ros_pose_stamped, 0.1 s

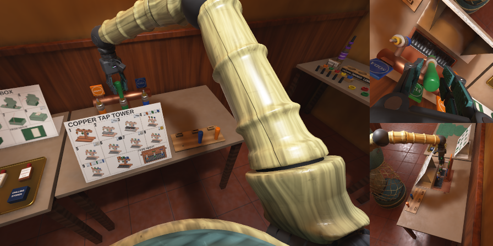R 918 -21 1028, 1 0 -100, -28 96 0, 46. Base. Camera 126 -33 1475, 66 -29 -69, -40 -92 0
pose: {position: {x: 0.9179, y: -0.0214, z: 1.0281}, orientation: {x: -0.139, y: 0.990, z: 0.001, w: 0.003}}
gripper: {position: 0.0461}
base: {forward: 0.0000, left: 0.0000, turn_left: 0.000}

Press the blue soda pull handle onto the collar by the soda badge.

pose: {position: {x: 0.9181, y: -0.0216, z: 1.0398}, orientation: {x: -0.139, y: 0.990, z: 0.001, w: 0.002}}
base: {forward: -0.0001, left: 0.0000, turn_left: 0.000}
